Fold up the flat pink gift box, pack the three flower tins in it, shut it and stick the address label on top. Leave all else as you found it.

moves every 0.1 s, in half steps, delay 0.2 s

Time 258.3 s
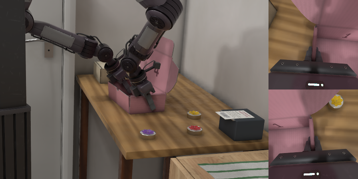C517 R531643667544588519540500408009e531540593 L508643718553581524541500409009e400565678

hold
hold
hold
hold
hold
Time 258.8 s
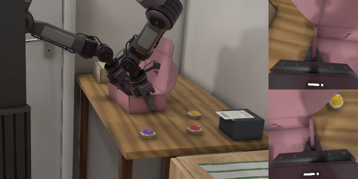C517 R531643667544588519540500408009e531540593 L508643718553581524541500409009e401565678

hold
hold
hold
hold
hold
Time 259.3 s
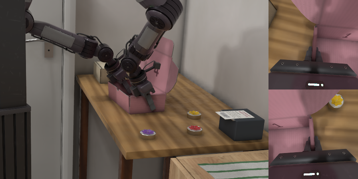C517 R531644667543588519540500408009e531540593 L508643718553581524541500409009e401565678

hold
hold
hold
hold
hold
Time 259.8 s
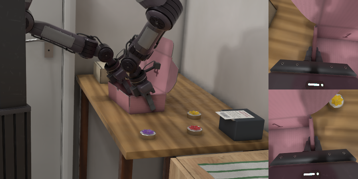C517 R531644667543588519540500408009e531540593 L508643718553582524541500409009e401565678

hold
hold
hold
R498534500504498494503 L498534498500500496503
R498534498
hold
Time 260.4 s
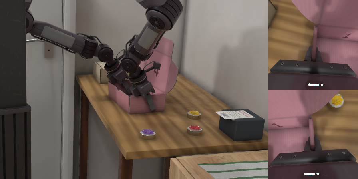C517 R531644667543588519540500408009e531540593 L508643718553582524541500409009e401565678

hold
L498532500
hold
hold
hold
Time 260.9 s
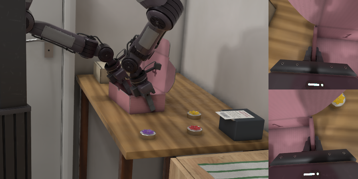C517 R531644667541589519541501409013e531540592 L508643718552582523541500409012e401565678

hold
R502510498503500488517 L500514500502500494518
R502490498 L500496498
R502476500 L500482498
R500470500 L500472498
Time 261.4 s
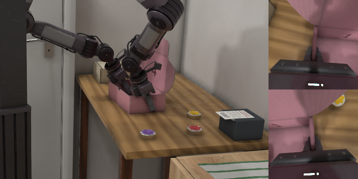C517 R531644667541589519541501409012e531540592 L508643718552583522541499409012e400565678

R496478496 L496478498
hold
hold
hold
hold
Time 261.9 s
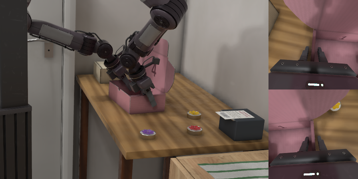C517 R531639667545587520541500409030e533539590 L508639718554581524541499409030e397565677

hold
hold
hold
hold
hold
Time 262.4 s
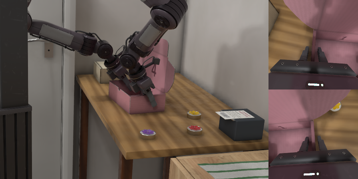C517 R531639667545587520541500409030e533538590 L508639718554581524541499409030e397565677

R498504498 L500502500
hold
L498502498
R498500498
hold
R498496498 L498496500500500502500
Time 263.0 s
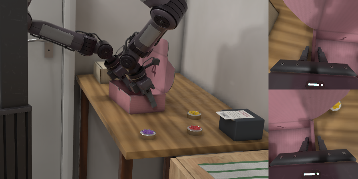C517 R531640667545587520541500409030e533539590 L508639718554581524541499409030e397565677

R494474496498500506500 L496474498495500512500
R490448496493500512500 L492448496491500522500
R490436494493500516500 L490436496487500527500
R492434492493498516500 L488436497489502527494
R497444486496484510500 L475444521499512520500
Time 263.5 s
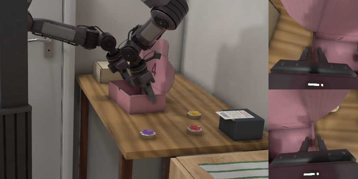C517 R529632666540590518541500409030e533539587 L507632718545587520541500409030e398565677

R501454478498470504500 L460454548510524508500
R504470462500464500500 L457460562516532503500
R502484450500464498500 L465460566516532503500
R505492444500464500500 L487460569516532501500
R511496444502464500540 L509462571516532501500
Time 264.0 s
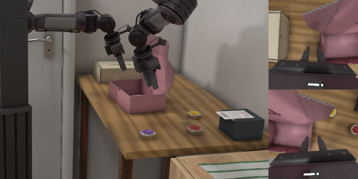C517 R530620659530593523560500420030e537533576 L499618728537591517522509403024e399565676

R521500449502462500540 L527466571516532503500
R528502455500462500540 L539468570516532503500
R540502470500464500540 L543470568516532501500
R549502486502464500540 L541472562516532501500
R552504501502462500528 L524480539510520500500
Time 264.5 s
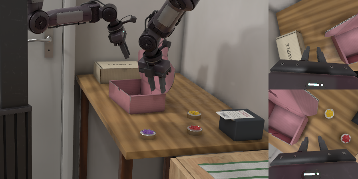C517 R535619646520593532584501446041e540520558 L505608748541589519492524403024e410565685

R552504511502462500500 L507492512
R549502514500464498500
R549504518500464498500
R549504522502464500500
R549504524502464500500
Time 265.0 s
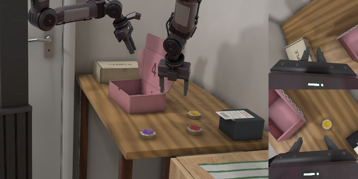C517 R550620648508592538598501479076e542515556 L509605755543588519480530407024e416563694

R549506524500462500500e515494555
R547508524500464498500e515496563
R547512524500464498500
R543518520500464500500
R531528516502464500500
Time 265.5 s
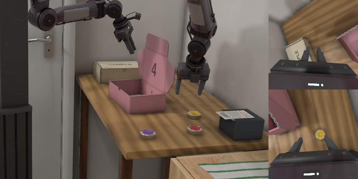C517 R564623655494592539599501514076e546514569 L510605755543588519480530407024e416563694

R518538509502466498500
R506528502500478498500
hold
hold
R498498496500500500500
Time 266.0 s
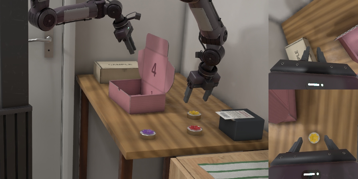C517 R571630658483591537591500541076e545517585 L509606755543588519480530407024e416563694

hold
hold
hold
L498498500
R496496500 L496496500e508500498
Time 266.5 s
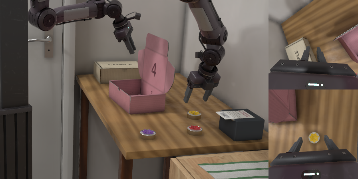C517 R571630658483591537591500541076e545517586 L509605755543588519480530407024e416563694

hold
hold
L498498500
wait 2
R498528498
R498558498
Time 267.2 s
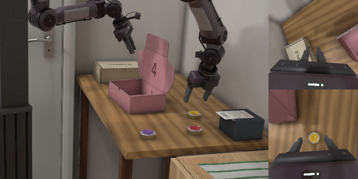C517 R571630658483591537591500541076e545517585 L509605755543588519480530407024e416564693

R496570500
R498564500
R498538500
R498510498
hold
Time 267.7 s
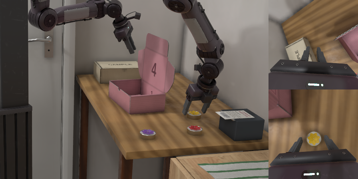C517 R571644658483591537591501541076e539527595 L509605755543588519480530407024e416564693

R496498496500502500474
hold
hold
hold
hold
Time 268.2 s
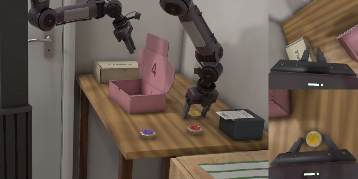C517 R571646658483591537591501541076e538529596 L509605755543588519480530407024e416564693

R498496498
R498492498
R498468498
R496440498500500498496
R498414498
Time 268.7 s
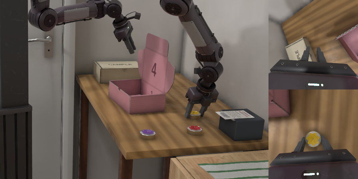C517 R571645658483591537591501541053e539528596 L509605755543588519480530407024e416564693

R498404498
R498436498
hold
R496498500
hold
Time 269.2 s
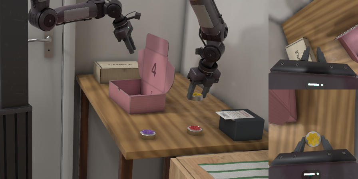C517 R571626658484592537591499540053e546515583 L509605755543588519480530407024e416564693

hold
hold
R477472487
R449450475
R430460465
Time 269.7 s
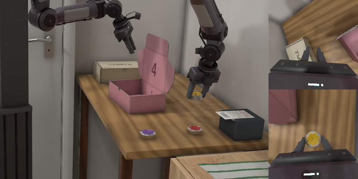C517 R571626658484592537591500541053e546515583 L509605755543588519480530407024e416564693

R414482458
R408494459
R407496467
R406498491
R407498517
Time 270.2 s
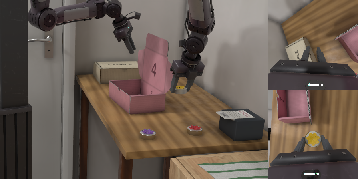C517 R551619649484592537592499540053e546510565 L509605755543588519480530407024e416564693

R414498544
R425498564
R436500575
R446500581
R452500584
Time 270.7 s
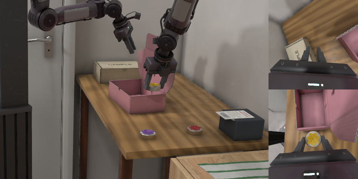C517 R528618656484592537591500541053e546514568 L509605755543588519480530407024e416564693

R456500586
R458502588
R460506588
R460510588
R462520582
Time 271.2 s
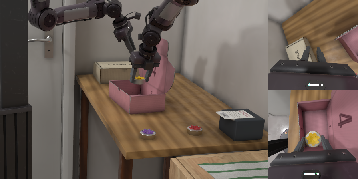C517 R515619680484592536591500541053e544521590 L509605755543588519480530407024e416564693

R467540570
R473560555502500500500
R485578529
R496586510
R500568498
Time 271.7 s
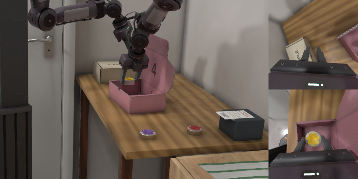C517 R505629702483592536591500541053e532528612 L509605755543588519480530407024e416564693

R500540494500500500512
R500518494
hold
hold
hold
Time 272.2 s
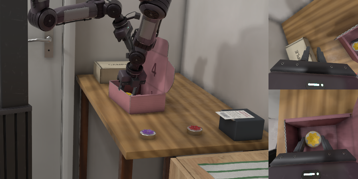C517 R505644703483592536591501541053e523535618 L509605755543588519480530407024e416564693

hold
hold
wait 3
R502498496
hold
hold
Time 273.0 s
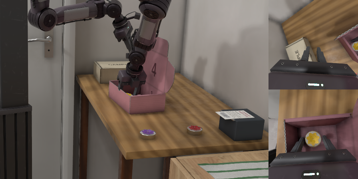C517 R505644703483592536591500541065e523535617 L509605755543588519480530407024e416564693

hold
R500452496
R500408490
R511400473
R520412451
R530436427496500498500
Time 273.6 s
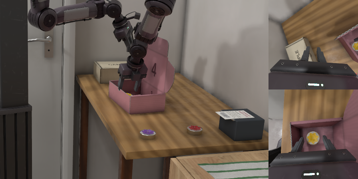C517 R505635703484592537591500541065e530531614 L509605756543588519480530407024e416564693

R536460410492500496511
R541478400488498495500
R543488398486498495500
R543492400486500495500
R543496400486500493500
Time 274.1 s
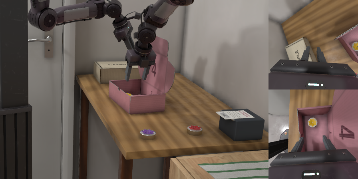C517 R514619683486594532591500541066e543520596 L509605755543588519480530407024e416564693

R545498402486500493500e515468445
R547500404486500495500
R553500406486500495500
R557502409488500493500
R562504413486500493500
